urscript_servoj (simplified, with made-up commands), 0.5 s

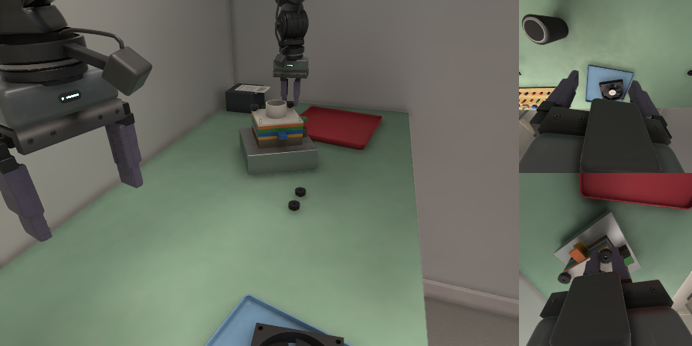R joints 89 55 -126 109 -55 -12 -149, 388 -318 152, 0 0 -100, -94 -33 0, 24. L joints -59 87 42 139 -80 -14 135, 252 389 269, 0 0 -100, 0 -100 0, 94. Torso joints 745. Base. Camera -49 531 453, 47 -73 -50, -84 -54 -2
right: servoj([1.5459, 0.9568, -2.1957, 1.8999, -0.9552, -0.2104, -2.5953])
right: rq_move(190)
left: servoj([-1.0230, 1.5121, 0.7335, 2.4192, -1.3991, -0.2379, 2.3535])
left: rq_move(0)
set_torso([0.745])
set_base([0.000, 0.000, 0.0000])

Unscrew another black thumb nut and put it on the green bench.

right: servoj([1.5457, 0.9561, -2.1948, 1.9011, -0.9563, -0.2114, -2.5963])
right: rq_move(150)
set_base([0.000, 0.000, -0.0001])
